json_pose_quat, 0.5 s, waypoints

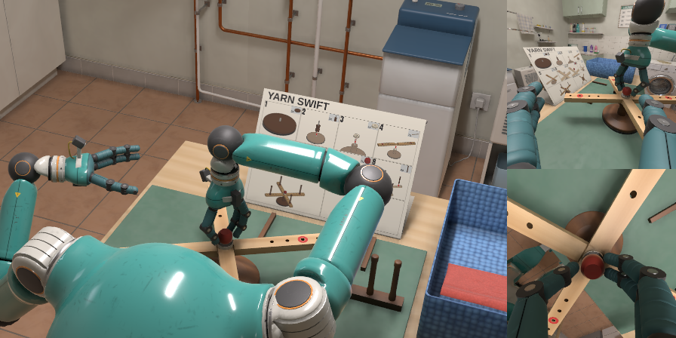R 390 28 151, -1 0 -100, 87 -49 -1, 33, tips 0 -26 146, 12 25 147, -12 25 147. L 429 267 232, 43 -90 -7, -90 -43 0, 126, tips 0 75 145, 12 -74 147, -12 -74 147. Base. Camera -822 -457 1225, 78 27 -57, 34 -94 2
{"right": {"position": [0.390, 0.028, 0.151], "rotation": [0.003, -0.863, -0.506, 0.002], "gripper": 0.033, "thumb": [0.000, -0.026, 0.146], "index": [0.012, 0.025, 0.147], "middle": [-0.012, 0.025, 0.147]}, "left": {"position": [0.429, 0.267, 0.232], "rotation": [0.364, 0.618, -0.390, 0.577], "gripper": 0.126, "thumb": [0.000, 0.075, 0.145], "index": [0.012, -0.074, 0.147], "middle": [-0.012, -0.074, 0.147]}, "base": [0.000, 0.000, 0.000]}

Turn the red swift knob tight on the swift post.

{"right": {"position": [0.390, 0.025, 0.150], "rotation": [0.005, -0.468, -0.884, 0.001], "index": [0.012, 0.024, 0.147]}, "left": {"position": [0.429, 0.267, 0.231], "rotation": [0.365, 0.619, -0.390, 0.576]}}
